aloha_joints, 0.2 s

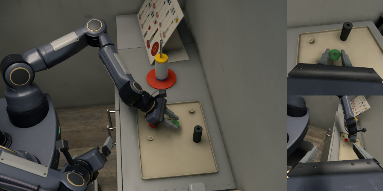R joints 28 -1 4 118 38 73 28, 347 -193 271, 16 81 -57, 89 13 43, 110. L joints 24 77 58 95 46 -52 73, 635 26 54, 71 -21 -67, -29 -96 0, 35. Torso joints 504. Base. Camera 478 -696 1074, 4 65 -76, 99 -11 -4
[0.421, 1.345, 1.019, 1.666, 0.808, -0.916, 1.269, 0.32, 0.492, -0.010, 0.070, 2.062, 0.655, 1.268, 0.494, 1.00, 0.504, 0.000, 0.000, 0.000]

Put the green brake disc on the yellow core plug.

[0.456, 1.247, 1.081, 1.708, 0.910, -0.963, 1.242, 0.19, 0.491, -0.011, 0.071, 2.061, 0.655, 1.268, 0.496, 1.00, 0.504, 0.000, 0.000, 0.000]
